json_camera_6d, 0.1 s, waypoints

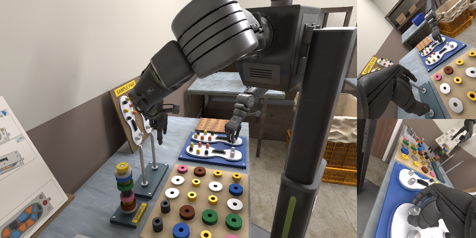R 275 102 1070, 3 91 41, -72 30 -62, 27, tips 12 20 104, 20 59 106, 5 59 105, -8 34 55, -18 33 49. L -52 56 712, 4 92 40, -14 40 -91, 38, tips 13 -5 104, 12 -73 105, 5 -36 63, -9 -33 55, -18 -33 50. Base. Camera 572, -3 -92 -40
{"right": {"position": [0.275, 0.102, 1.070], "rotation": [0.693, 0.275, -0.666, -0.720, 0.304, -0.623], "gripper": 0.027, "thumb": [0.012, 0.020, 0.104], "index": [0.020, 0.059, 0.106], "middle": [0.005, 0.059, 0.105], "ring": [-0.008, 0.034, 0.055], "little": [-0.018, 0.033, 0.049]}, "left": {"position": [-0.052, 0.056, 0.712], "rotation": [0.990, 0.024, -0.142, -0.139, 0.401, -0.905], "gripper": 0.038, "thumb": [0.013, -0.005, 0.104], "index": [0.012, -0.073, 0.105], "middle": [0.005, -0.036, 0.063], "ring": [-0.009, -0.033, 0.055], "little": [-0.018, -0.033, 0.050]}, "base": [0.000, 0.000, 0.000]}

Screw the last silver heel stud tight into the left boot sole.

{"right": {"position": [0.275, 0.101, 1.070], "rotation": [0.912, 0.134, -0.388, -0.409, 0.376, -0.832], "gripper": 0.027, "thumb": [0.011, 0.020, 0.104], "index": [0.020, 0.059, 0.106], "middle": [0.005, 0.059, 0.105], "ring": [-0.008, 0.034, 0.055], "little": [-0.018, 0.033, 0.049]}, "left": {"position": [-0.052, 0.057, 0.711], "rotation": [0.989, 0.024, -0.146, -0.143, 0.407, -0.902], "gripper": 0.038, "thumb": [0.012, -0.004, 0.104], "index": [0.012, -0.074, 0.105], "middle": [0.005, -0.036, 0.063], "ring": [-0.009, -0.033, 0.055], "little": [-0.018, -0.033, 0.049]}, "base": [0.000, 0.000, -0.001]}
